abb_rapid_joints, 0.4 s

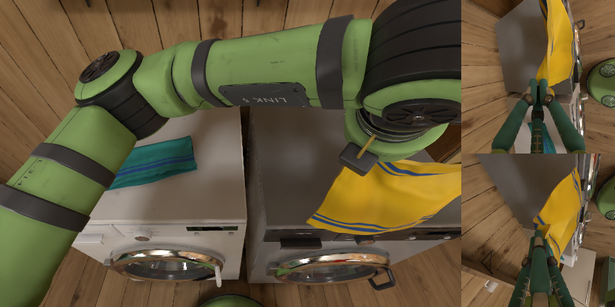R joints 60 130 -48 119 -51 61 -113, 332 -456 315, 58 18 -79, -76 -24 -61, 5. L joints 99 -12 -68 102 -112 93 34, 349 -224 315, 42 -45 -79, -90 -30 -31, 6. Torso joints 741. Camera 126 -1 557, 65 -1 -76, -1 -100 0
T_ROB_R: MoveAbsJ [59.8,130.0,-47.9,118.8,-50.8,60.9,-113.3], vmax, fine, tool0;
T_ROB_R: g_MoveTo 5.0;
T_ROB_L: MoveAbsJ [98.9,-12.4,-67.7,101.9,-112.1,93.2,34.3], vmax, fine, tool0;
T_ROB_L: g_MoveTo 5.9;
Set_torso [741.4];

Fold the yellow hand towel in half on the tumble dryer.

T_ROB_R: MoveAbsJ [54.2,122.8,-48.2,116.9,-56.4,54.9,-110.4], vmax, fine, tool0;
T_ROB_R: g_MoveTo 0.0;
T_ROB_L: MoveAbsJ [94.8,-9.7,-71.8,98.7,-115.6,87.7,28.8], vmax, fine, tool0;
T_ROB_L: g_MoveTo 4.5;
